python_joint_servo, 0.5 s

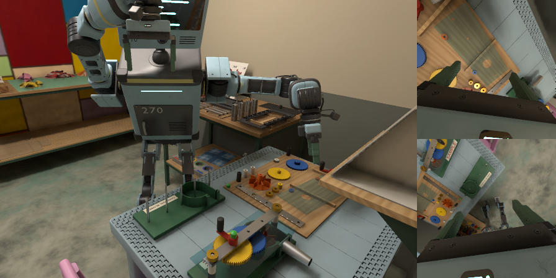R joints 158 0 -84 53 -62 115 -119, 499 3 1201, 1 0 -100, 0 -100 0, 110. L joints 86 87 -49 104 77 -83 -92, 477 556 892, 27 14 -95, 92 -34 21, 110. Torso joints 338. Base. Camera 1263 96 1308, -91 9 -40, 9 100 2
right.servo_j([2.758, 0.004, -1.475, 0.932, -1.089, 2.000, -2.075])
right.gripper.move(0.110)
left.servo_j([1.503, 1.518, -0.861, 1.813, 1.346, -1.445, -1.610])
left.gripper.move(0.110)
torso.move(0.338)
base.move(0.000, 0.000, 0.000)

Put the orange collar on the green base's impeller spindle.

right.servo_j([2.759, 0.003, -1.475, 0.930, -1.089, 2.000, -2.076])
left.servo_j([1.767, 1.388, -1.165, 1.854, 1.177, -1.385, -1.973])
